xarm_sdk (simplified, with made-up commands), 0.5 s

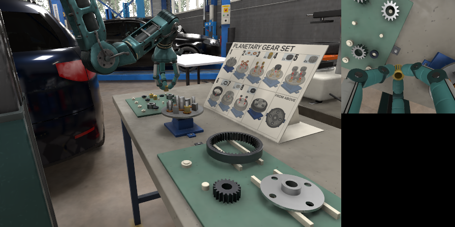R 412 115 114, 0 1 -100, -24 -97 -1, 14, tips 0 -15 152, 13 8 152, -14 8 152. Base. Camera -18 -715 318, 45 83 -32, 87 -49 -5
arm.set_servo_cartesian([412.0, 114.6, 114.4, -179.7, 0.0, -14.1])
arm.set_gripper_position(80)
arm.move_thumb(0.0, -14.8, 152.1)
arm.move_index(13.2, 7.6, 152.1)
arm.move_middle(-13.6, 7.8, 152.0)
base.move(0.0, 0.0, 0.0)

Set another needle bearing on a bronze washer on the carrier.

arm.set_servo_cartesian([394.0, 14.6, 135.9, -180.1, -0.2, -32.8])
arm.set_gripper_position(3)
arm.move_thumb(0.0, -2.8, 146.5)
arm.move_index(-2.7, -1.5, 142.9)
arm.move_middle(2.5, -1.6, 142.6)
base.move(-0.1, 0.0, 0.0)
